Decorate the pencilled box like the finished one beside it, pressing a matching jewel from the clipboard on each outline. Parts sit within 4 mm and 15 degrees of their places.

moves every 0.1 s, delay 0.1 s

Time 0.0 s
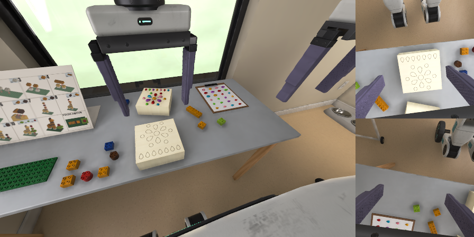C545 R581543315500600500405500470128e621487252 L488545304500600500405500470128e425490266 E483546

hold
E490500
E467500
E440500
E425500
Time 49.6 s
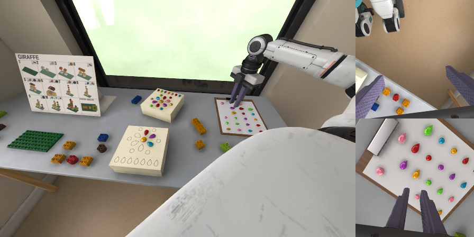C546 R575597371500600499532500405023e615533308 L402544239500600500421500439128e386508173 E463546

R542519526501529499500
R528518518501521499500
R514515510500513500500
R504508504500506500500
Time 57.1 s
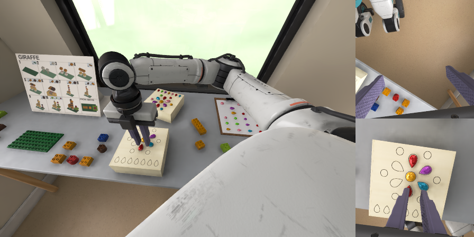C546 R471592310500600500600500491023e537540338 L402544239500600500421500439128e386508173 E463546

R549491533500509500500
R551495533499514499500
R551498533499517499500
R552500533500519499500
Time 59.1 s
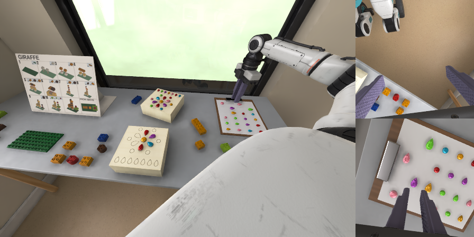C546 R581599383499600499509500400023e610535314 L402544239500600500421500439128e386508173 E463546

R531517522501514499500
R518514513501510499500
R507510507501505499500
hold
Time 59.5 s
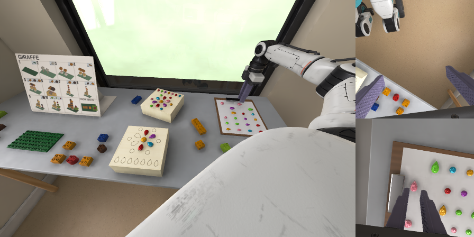C546 R593606391500600500491500400023e607537317 L402544239500600500421500439128e386508173 E463546

hold
R500500500500500500500
R500500500
hold
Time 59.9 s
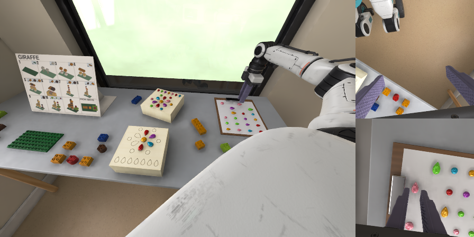C546 R593607391500600500490500400023e607537317 L402544239500600500421500439128e386508173 E463546

hold
R499508500
R499517500
R500518500
R500513500
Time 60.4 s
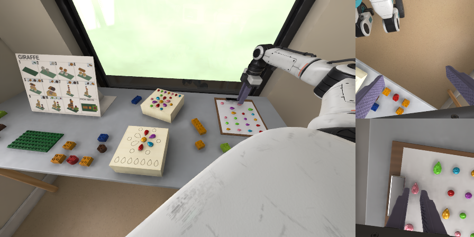C546 R593610391500600500490500400023e606538318 L402544239500600500421500439128e386508173 E463546

R500508500
hold
hold
R500500500500500500477
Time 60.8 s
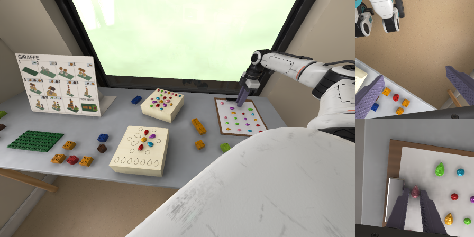C546 R593614391500600500490500400023e606538318 L402544239500600500421500439128e386508173 E463546

hold
hold
hold
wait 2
R500493500
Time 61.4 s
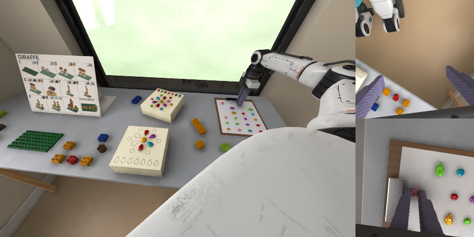C546 R593614391500600500490500400016e606538318 L402544239500600500421500439128e386508173 E463546

R498484499
R488474493500499500500
R475468485500498500500
R462469478500496500500
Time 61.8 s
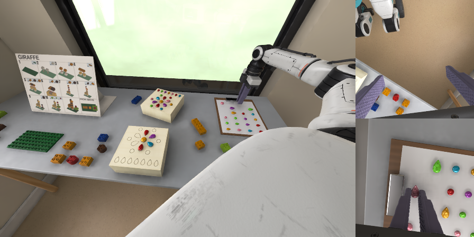C546 R591608390500600500491500400016e607537317 L402544239500600500421500439128e386508173 E463546

R454475473499495500500
R449481470499494500500
R447484469499494501500
R445487469499494501500
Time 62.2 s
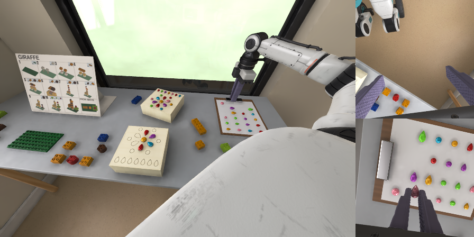C546 R572596379501600501498501400016e610535314 L402544239500600500421500439128e386508173 E463546

R444489469499493501500
R445491468499493500500
R445492468499494500500
R445494469499494501500e478506520
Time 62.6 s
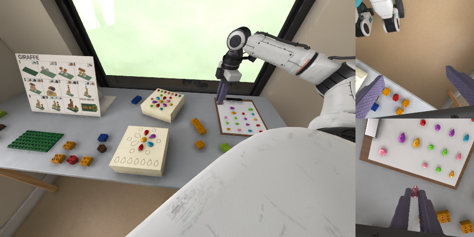C546 R549591366501600501508501400016e606537318 L402544239500600500421500439128e386508173 E463546

R445495469499494501500e472504522
R445495468499494500500e466505524
R445496468499493500500e461507524
R445497469499493501500e459505522
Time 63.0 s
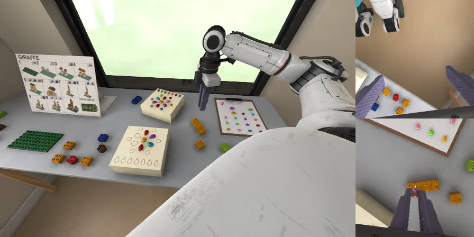C546 R525588352501600501516501401016e593539328 L402544239500600500421500439128e386508173 E463546

R445498469499494501500
R445499469500494501500e450498518
R445500469500494500500e448492515
R446499469500494501500e449486511
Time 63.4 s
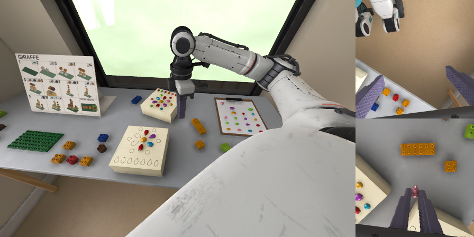C546 R501587338500600500526500403016e573540337 L402543239500600500421500439128e386508173 E463546

R446501469499494501500e448490506
R446503469499493501500
R446506469500493501500
R450508471500494501500
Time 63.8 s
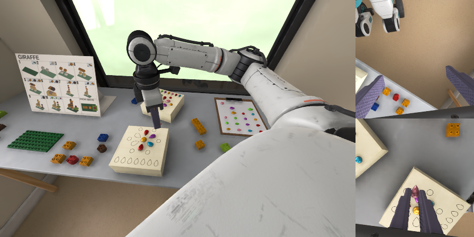C546 R477588324501600500535499406016e548536340 L402544239500600500421500439128e386508173 E463546

R456508475500495501500
R470510484500497501500
R484510491500498501500
R494506497
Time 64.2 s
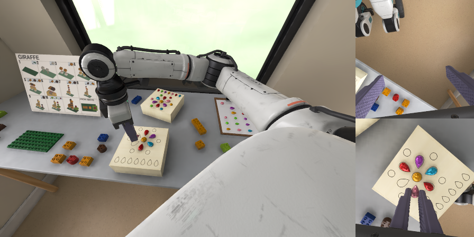C546 R459592313501600500542500409016e529538336 L402544239500600500421500439128e386508173 E463546

hold
hold
R500507500
R500513500
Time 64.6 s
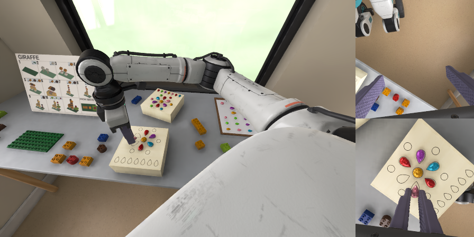C546 R457593312500600500543500410016e527539336 L402544239500600500421500439128e386508173 E463546

R500514500
R500511500
R501508500
R500505501
